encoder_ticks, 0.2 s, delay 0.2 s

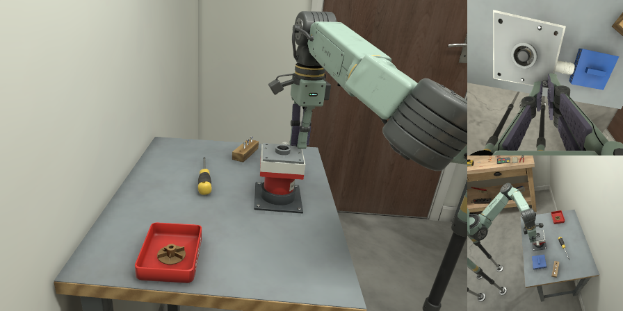R joints -40 105 69 119 66 100 -86, 578 -153 138, 0 0 -100, 2 -100 0, 8. Torso joints 584. Base. Camera 820 630 473, -10 -90 -43, -100 9 4
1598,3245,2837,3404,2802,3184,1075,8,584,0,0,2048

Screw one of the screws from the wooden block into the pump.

1591,3234,2833,3404,2809,3194,1718,6,584,0,0,2048
